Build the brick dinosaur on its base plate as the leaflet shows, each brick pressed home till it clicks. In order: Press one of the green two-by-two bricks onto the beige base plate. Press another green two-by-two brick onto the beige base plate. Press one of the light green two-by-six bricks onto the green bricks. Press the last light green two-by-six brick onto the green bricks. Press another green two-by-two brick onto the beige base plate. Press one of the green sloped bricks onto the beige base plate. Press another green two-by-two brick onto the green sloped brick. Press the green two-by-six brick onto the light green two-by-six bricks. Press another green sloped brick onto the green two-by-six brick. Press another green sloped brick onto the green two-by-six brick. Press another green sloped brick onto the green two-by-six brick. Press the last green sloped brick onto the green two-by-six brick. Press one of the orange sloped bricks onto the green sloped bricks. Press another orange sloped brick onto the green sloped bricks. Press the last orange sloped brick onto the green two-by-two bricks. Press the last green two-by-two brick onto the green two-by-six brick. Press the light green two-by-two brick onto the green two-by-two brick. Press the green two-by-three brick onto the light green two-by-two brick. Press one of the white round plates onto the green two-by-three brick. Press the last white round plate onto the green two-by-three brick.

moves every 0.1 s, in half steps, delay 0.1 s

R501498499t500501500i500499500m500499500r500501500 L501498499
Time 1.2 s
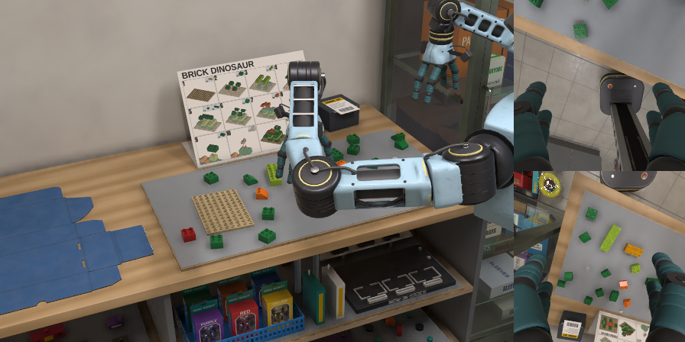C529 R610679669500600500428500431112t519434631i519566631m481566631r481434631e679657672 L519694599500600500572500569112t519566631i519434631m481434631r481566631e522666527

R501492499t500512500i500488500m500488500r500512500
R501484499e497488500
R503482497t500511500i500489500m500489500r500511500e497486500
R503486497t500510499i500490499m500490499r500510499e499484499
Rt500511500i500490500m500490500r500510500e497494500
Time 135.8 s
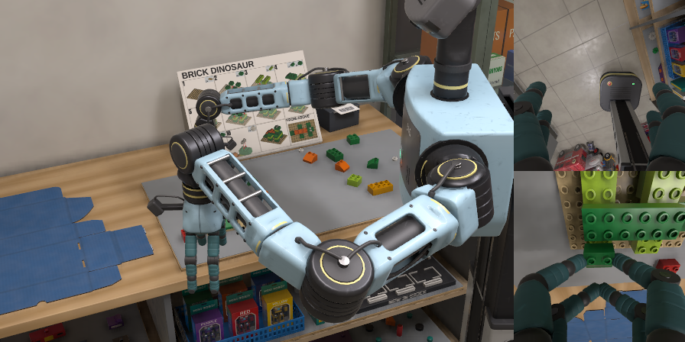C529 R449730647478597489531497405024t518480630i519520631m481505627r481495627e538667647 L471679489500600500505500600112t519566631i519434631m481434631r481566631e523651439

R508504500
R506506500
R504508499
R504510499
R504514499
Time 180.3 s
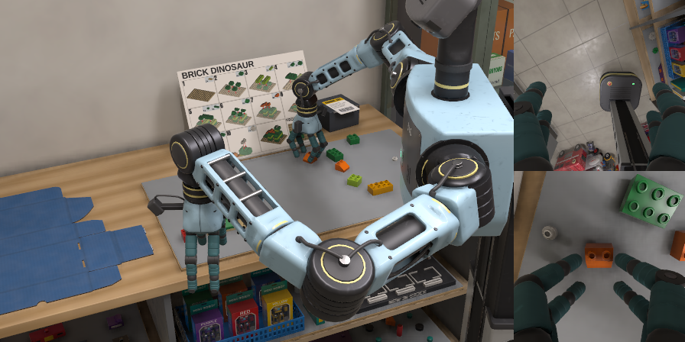C529 R527743705500600500576500435034t518474630i519524630m481525630r481475630e580647668 L471679489500600500505500600112t519566631i519434631m481434631r481566631e523651439

Ri500506502
R501500499t500498501
Rt500506500i500494500m500494500r500505500
Rt500505499i500495499m500496499r500504499
Rt500514496i500479493m500480494r500520494
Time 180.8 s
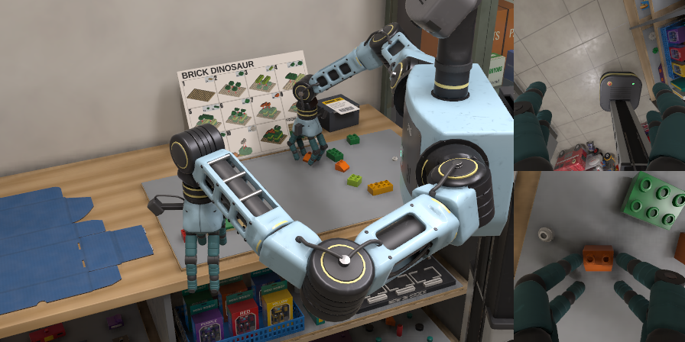C529 R527745705500600500576500435034t518475631i519525631m481525631r481475631e580648668 L471679489500600500505500600112t519566631i519434631m481434631r481566631e523651439

Rt500501500i500499500m500496500r500504500
Ri500501500m500498501r500502501
Rm500501503r500499503
hold
Rt500508498i500487497m500490497r500509497
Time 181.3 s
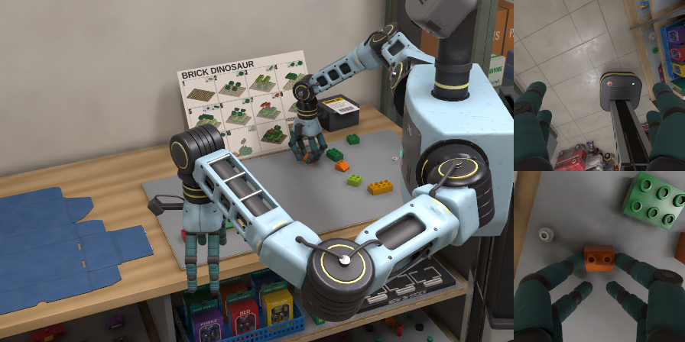C529 R527745705500600500576500435030t518477631i519523631m481516630r481484630e580648668 L471679489500600500505500600112t519566631i519434631m481434631r481566631e523651439

Rt500521491i500469486m500473485r500526485
Rt500531484i500455472m500462471r500538472
Rt500531482i500455469m500467473r500533473
Rt500531483i500454468m500469475r500531475
Rm500470476r500531476
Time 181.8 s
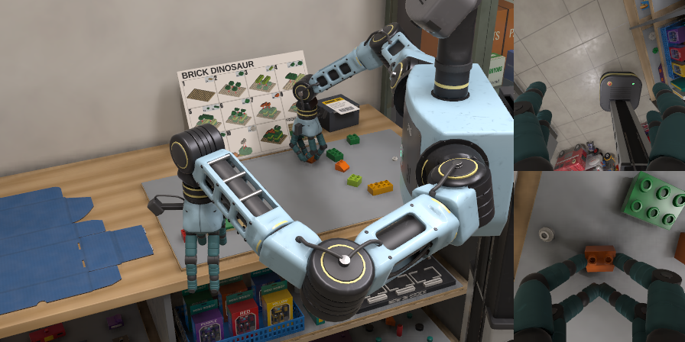C529 R527745705500600500576500435024t518481630i519522631m481504626r481495626e580648668 L471679489500600500505500600112t519566631i519434631m481434631r481566631e523651439

Rt501530485i500454469
hold
hold
hold
hold
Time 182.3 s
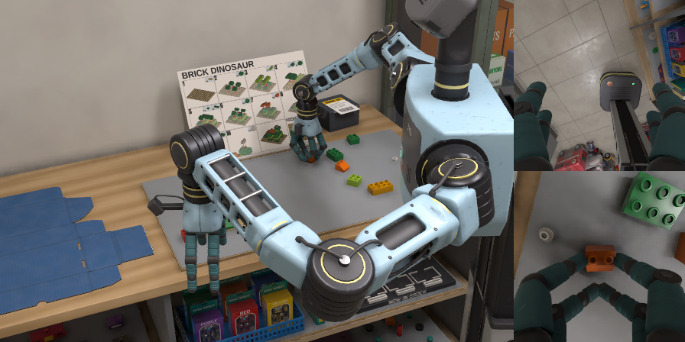C529 R527745705500600500576500435024t519481630i519522631m481504626r481495626e580648668 L471679489500600500505500600112t519566631i519434631m481434631r481566631e523651439

R503498497
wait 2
R501480496
R499460493500498500500
R486426477500492500500
R468400456500484500500
R441378423499472499500
